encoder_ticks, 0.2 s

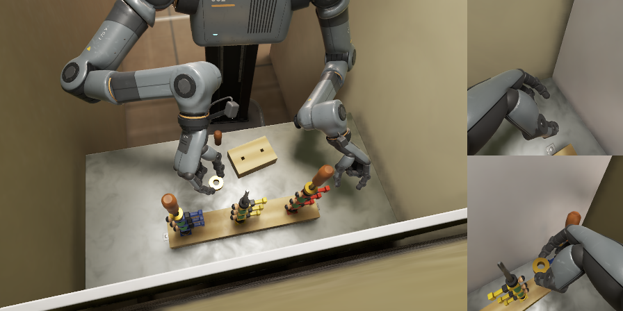R joints 43 52 -37 132 35 -100 120, 563 -116 342, 29 44 -85, 72 -69 -11, 14, tips 16 24 123, 25 64 125, 6 45 64, -13 42 57. L joints 1 30 -26 121 -18 -91 133, 543 279 167, 66 -16 -73, -8 -99 14, 29, tips 17 -15 123, 26 -78 125, 6 -43 75, -13 -40 66. Torso joints 616. Camera 770 -117 949, -40 8 -91, 10 99 4
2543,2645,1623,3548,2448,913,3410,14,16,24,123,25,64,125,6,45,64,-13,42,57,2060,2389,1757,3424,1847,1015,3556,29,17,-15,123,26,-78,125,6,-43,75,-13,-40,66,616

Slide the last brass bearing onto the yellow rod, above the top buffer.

2611,2617,1623,3504,2501,930,3352,0,19,39,119,24,49,119,6,45,64,-13,41,57,2060,2389,1757,3426,1847,1015,3556,29,17,-15,123,26,-78,125,6,-44,74,-13,-40,66,615
